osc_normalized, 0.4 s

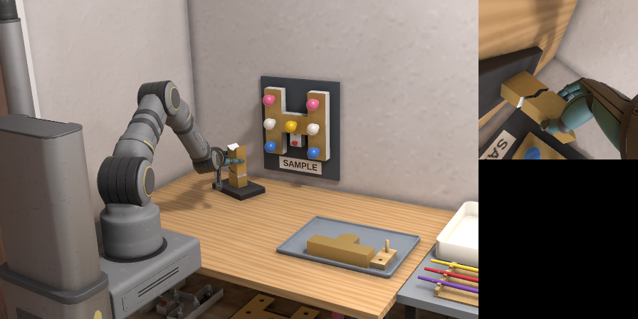R 688 176 110, 93 -28 -24, 28 96 -2, 42, tips 15 9 105, 17 64 106, 3 64 105. Base. Camera -860 -980 759, 76 56 -32, 58 -81 -5

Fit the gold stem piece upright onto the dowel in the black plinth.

[0.001, 0.000, -0.043, 0.000, 0.000, 0.000, 0.31, -0.009, -0.005, 0.002, 0.000, 0.000, 0.000, 0.000, 0.000, 0.000, 0.000, 0.000, 0.000]
